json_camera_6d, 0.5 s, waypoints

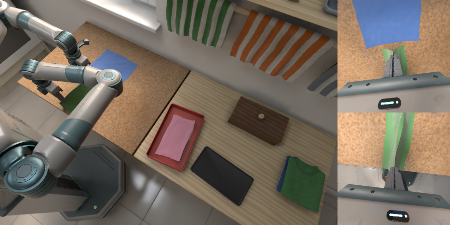R -583 -69 1039, 0 43 90, 84 48 -24, 2. L -477 -220 1110, 0 43 90, 84 49 -24, 2. Base. Camera 1779, -1 -43 -90
{"right": {"position": [-0.583, -0.069, 1.039], "rotation": [0.538, -0.760, 0.365, 0.843, 0.483, -0.237], "gripper": 0.002}, "left": {"position": [-0.477, -0.220, 1.110], "rotation": [0.540, -0.760, 0.361, 0.842, 0.486, -0.236], "gripper": 0.002}, "base": [0.000, 0.000, 0.000]}

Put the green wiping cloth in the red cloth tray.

{"right": {"position": [-0.584, -0.098, 0.979], "rotation": [0.538, -0.760, 0.364, 0.843, 0.483, -0.238], "gripper": 0.002}, "left": {"position": [-0.478, -0.249, 1.051], "rotation": [0.540, -0.759, 0.364, 0.842, 0.486, -0.235], "gripper": 0.003}, "base": [0.000, 0.000, 0.000]}
